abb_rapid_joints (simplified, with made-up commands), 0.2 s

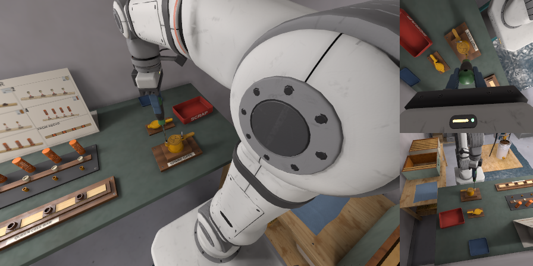R joints -5 -10 108 0 82 -58, 398 27 265, 0 0 -100, -90 45 0, 31. Torso joints 390. Camera -8 107 562, 59 -33 -73, -49 -87 0
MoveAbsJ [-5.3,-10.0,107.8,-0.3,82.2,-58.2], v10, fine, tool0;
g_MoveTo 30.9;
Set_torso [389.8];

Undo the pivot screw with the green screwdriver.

MoveAbsJ [-5.1,-9.8,107.8,-0.1,82.4,-90.5], v10, fine, tool0;
g_MoveTo 0.1;
